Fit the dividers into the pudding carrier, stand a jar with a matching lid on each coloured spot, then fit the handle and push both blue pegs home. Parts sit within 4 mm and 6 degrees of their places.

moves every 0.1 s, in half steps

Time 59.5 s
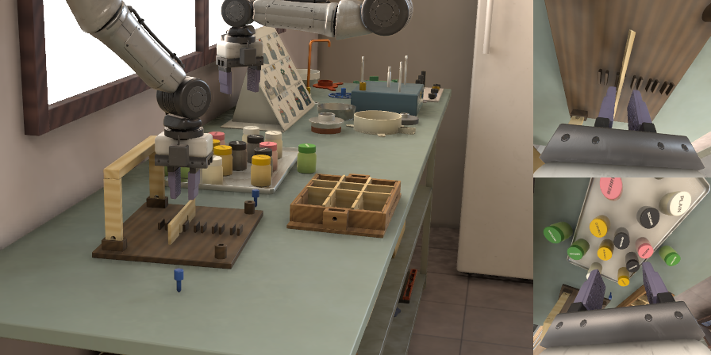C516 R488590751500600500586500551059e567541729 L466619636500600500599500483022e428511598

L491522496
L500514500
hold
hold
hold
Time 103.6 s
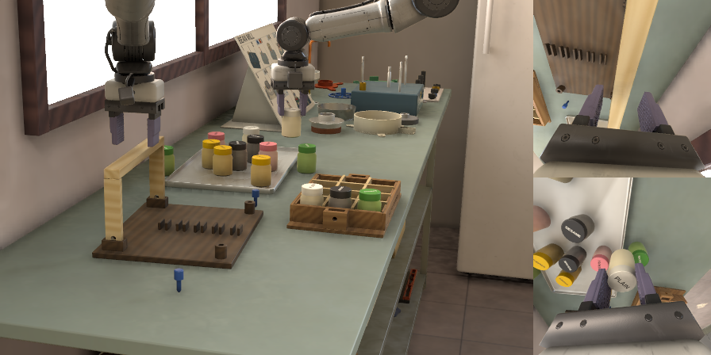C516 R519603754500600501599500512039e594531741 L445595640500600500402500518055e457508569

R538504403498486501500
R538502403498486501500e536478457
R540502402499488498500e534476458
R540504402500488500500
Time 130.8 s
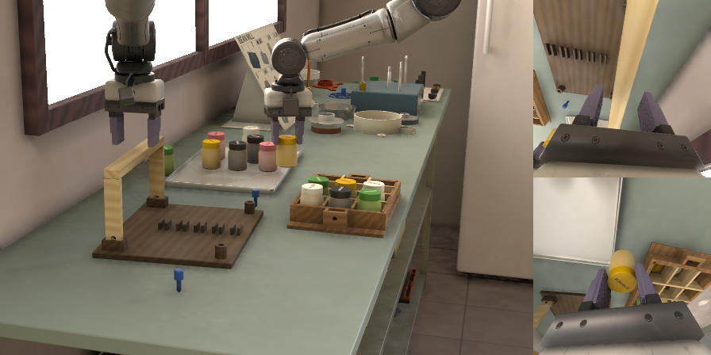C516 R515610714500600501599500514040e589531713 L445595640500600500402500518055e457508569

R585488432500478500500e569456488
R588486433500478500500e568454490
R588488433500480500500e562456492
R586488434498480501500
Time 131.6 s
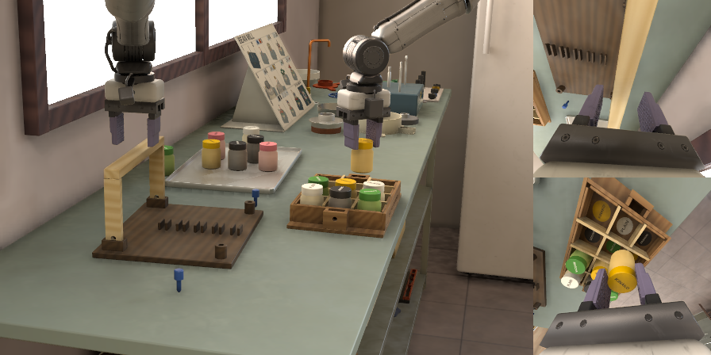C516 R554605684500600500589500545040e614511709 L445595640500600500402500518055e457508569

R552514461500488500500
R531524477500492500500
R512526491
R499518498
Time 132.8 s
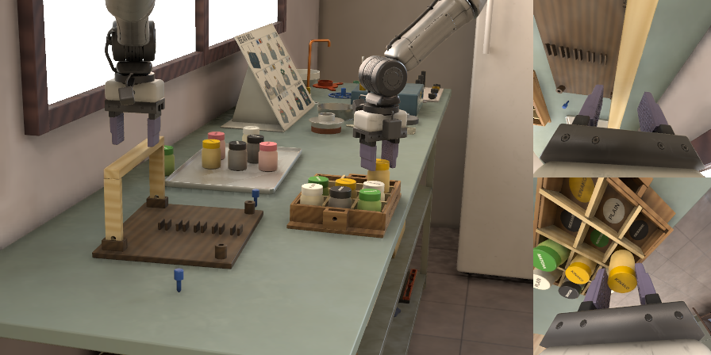C516 R560616680500600500587500550040e612513708 L445595640500600500402500518055e457508569

R498536501
R500528500
R500522500
R500514500
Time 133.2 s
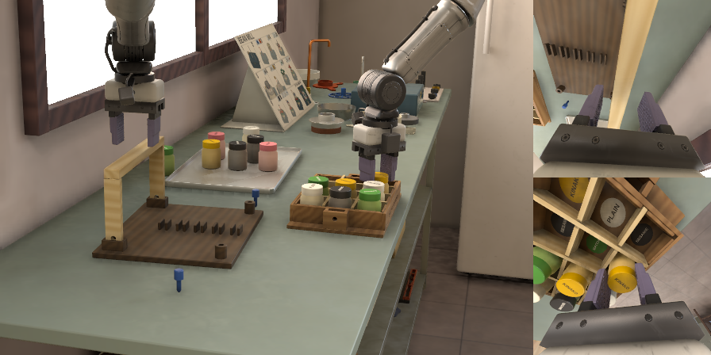C516 R559621680500600500587500550040e609516708 L445595640500600500402500518055e457508569

R500506500
R500502500
hold
hold
R500500500500498500510
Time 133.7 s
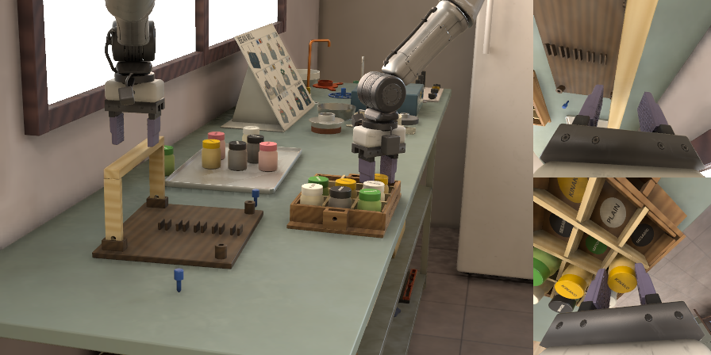C516 R559622680500600500587500550040e608516707 L445595640500600500402500518055e457508569

hold
R500500500500500500500
hold
R500498500
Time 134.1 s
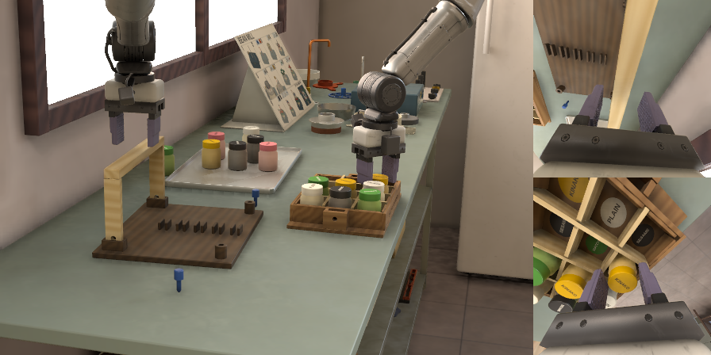C516 R559622680500600500587500550050e608517708 L445595640500600500402500518055e457508569

R500490500
R500480500500500500509e512492507
R493466504
R484458510
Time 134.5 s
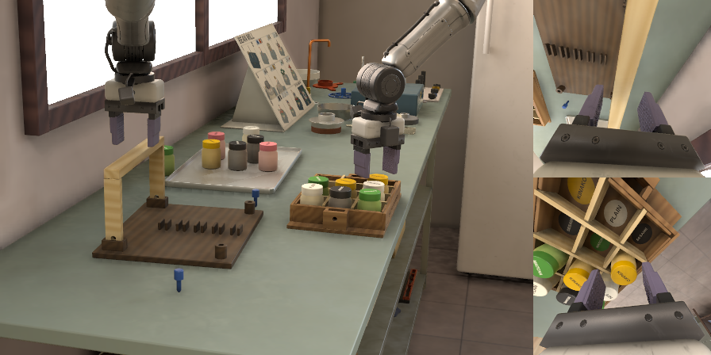C516 R559618680500600500587500550059e610515709 L445595640500600500402500518055e457508569

R461468523502500501500
R437484535505500503500
R417496545505500503500e468534511
R409498549505500503500e458540515
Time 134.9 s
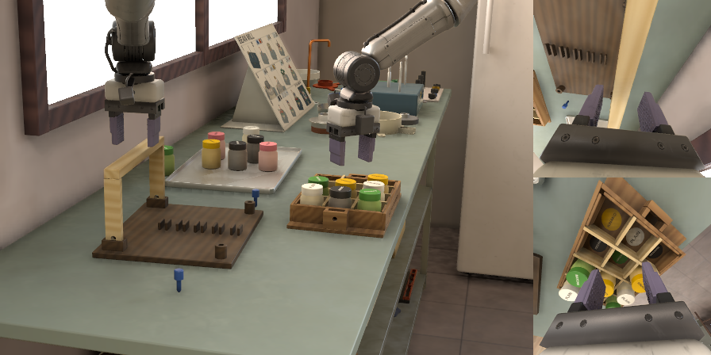C516 R544613688499600503587500550059e608518710 L445595640500600500402500518055e457508569

R407500554507500504500e452540515
R406500552e449540511
R406500552505500503500e445540512
R406498552507500504500e443538513
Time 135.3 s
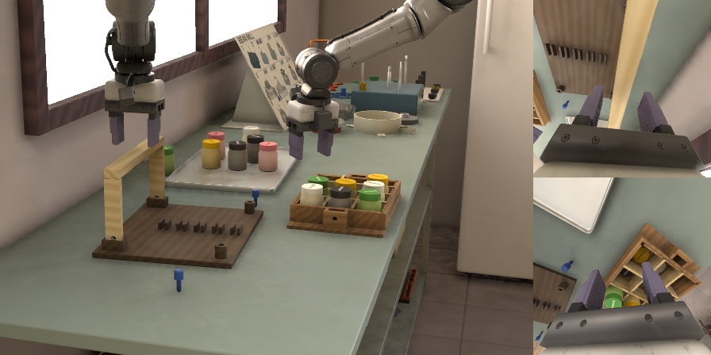C516 R526613698496600507587500550059e597527713 L445595640500600500402500518055e457508569

R409498553507500504500e440536514
R408500551505500503500e436536515
R406498552505500503500e432534516
R406498552505500503500e430532518
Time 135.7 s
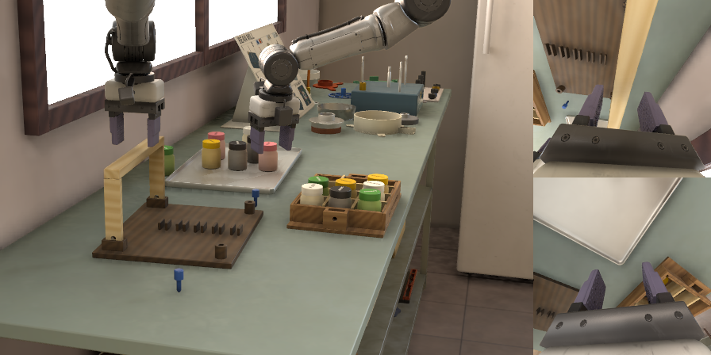C516 R506613709494599511587500550059e583534716 L445595640500600500402500518055e457508569

R406498552507500504500e427528519
R408498551507500504500
R407498554505500503500
R409500553505500503500
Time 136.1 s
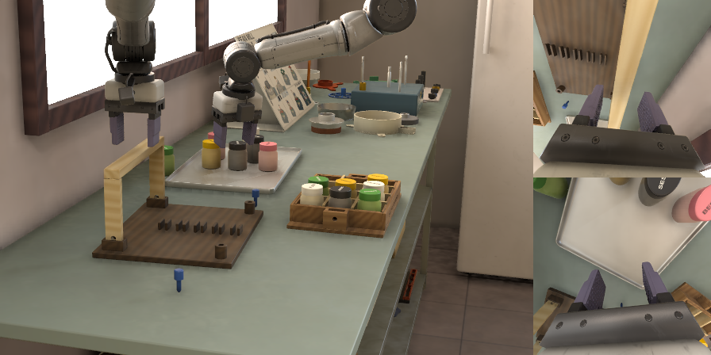C516 R483613721491598516587500550059e567540720 L445595640500600500402500518055e457508569

R406498552505500505500
R408498549505500505500
R408498551507500502500e416508533
R408498551507500502500
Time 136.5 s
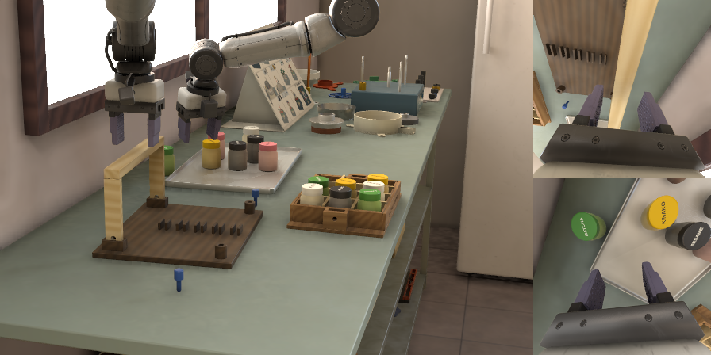C516 R466613730489597520587500550059e549542725 L445595640500600500402500518055e457508569

R412498550505500503500
R419498544503500503500
R437506535503500503500
R455514526503500503500
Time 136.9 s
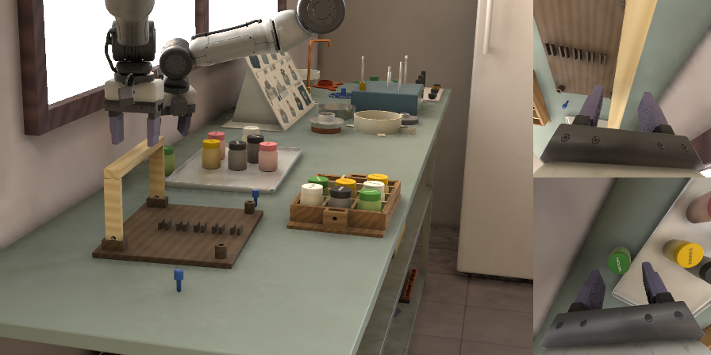C516 R448613740487596523587500550059e532541730 L444595640500600500402499518055e457508569

R478520512502500501500
R493520504
R500514500
hold
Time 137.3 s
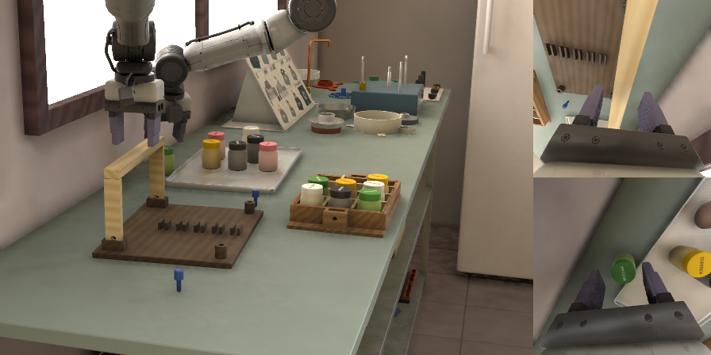C516 R445617742486596524587500550059e527540731 L445595640500600500402500518055e457508569

hold
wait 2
R500506500
R500514500
R498524501
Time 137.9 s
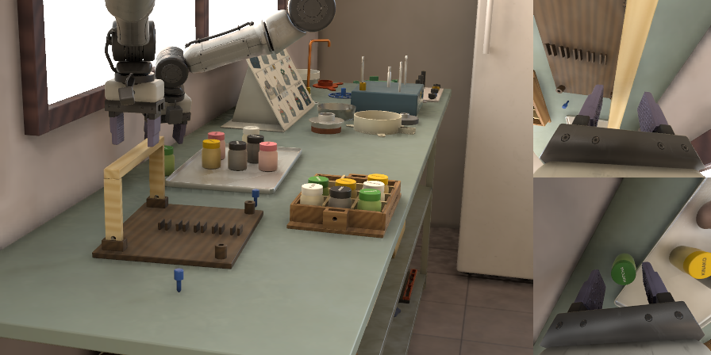C516 R445618742486596524587500550059e526540731 L445595640500600500402500518055e457508569

R498530501
R500526500
R500518500
hold
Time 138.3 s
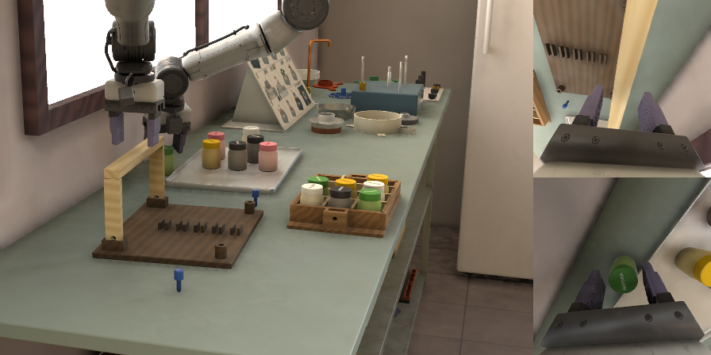C516 R445624742486596524587500550059e523539731 L445595640500600500402500518055e457508569

hold
hold
R502502499500500500475
hold
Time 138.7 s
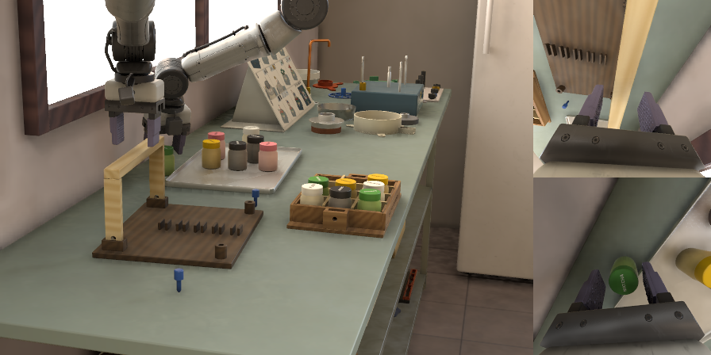C516 R445624742486596524587500550059e523539731 L445595640500600500402500518055e457508569

hold
hold
hold
hold
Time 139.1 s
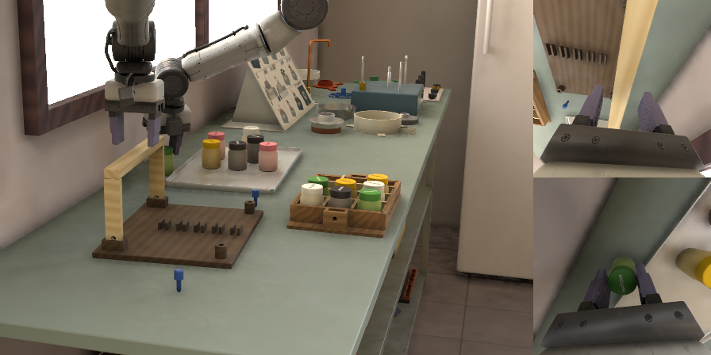C516 R445624742486596524587500550041e523539731 L445595640500600500402500518055e457508569

hold
hold
R500494500
R500486500500500500490
R506474498
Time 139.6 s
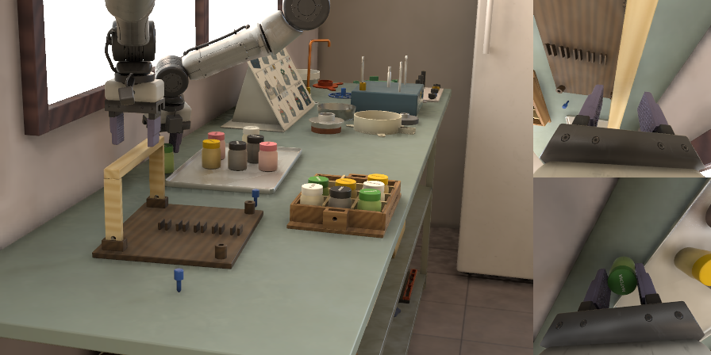C516 R445622742486596524587500550040e524539731 L445595640500600500402500518055e457508569

R513462493
R532462481
R555474467e568512484
R576486457e582510480
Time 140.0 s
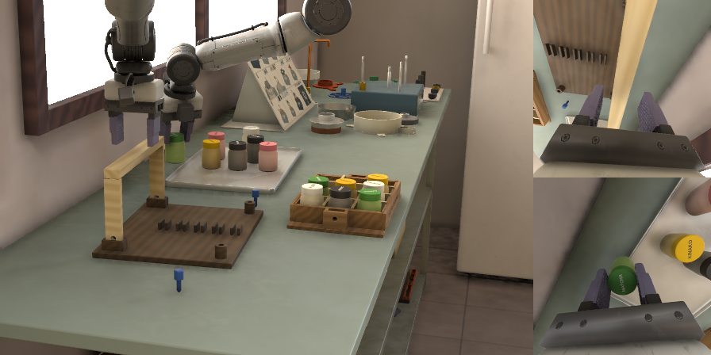C516 R454615737486596524587500550040e535541729 L444595640500600500402500518055e457508569

R586492450
R588492448
R587492446
R588490448
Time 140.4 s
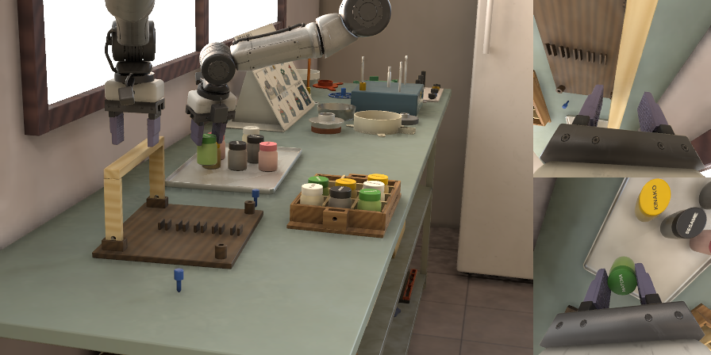C516 R473613726486596524587500550040e554542722 L445595640500600500402500518055e457508569

R590490447e583488476
R590492447
R588492450
R588490448
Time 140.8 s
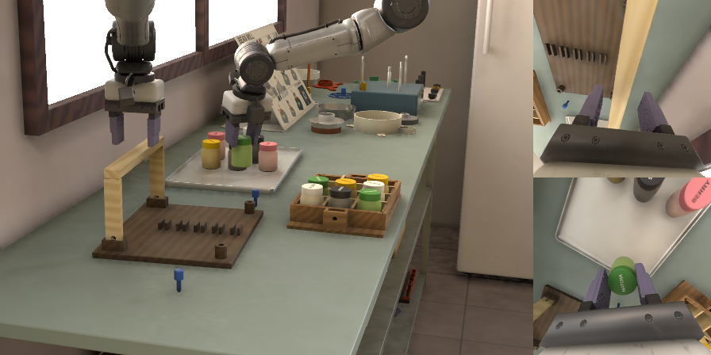C516 R492611715486596524587500550040e572538717 L445595640500600500402500518055e457508569

R588490448
R588492448e572470481
R589492445e568468484
R588490448e566464483
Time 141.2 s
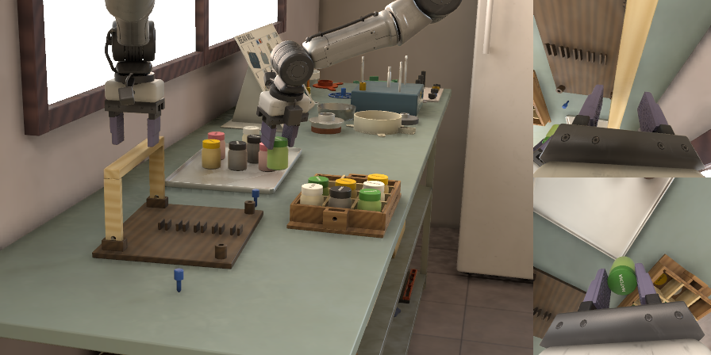C516 R509609705486596524587500550040e588531712 L445595640500600500402500518055e457508569

R588490448e563460481
R588492448e559458482
R590492447e556458485
R588490448e552458486
